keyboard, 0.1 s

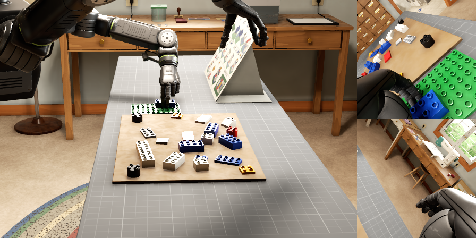R 154 269 1362, 0 100 0, 92 0 40, 81, tips 13 -10 103, 18 89 104, 3 90 105, -11 90 102, -24 88 86. L -41 540 1752, 0 100 0, -6 0 100, 26, tips 14 -17 105, 20 -56 105, 6 -56 105, -9 -36 47, -18 -35 43. Base. Camera 565, 0 32 95, 100 0 0

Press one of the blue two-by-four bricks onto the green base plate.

L> r1 thumb 0 5 1 index 0 -3 1 middle 0 -3 1
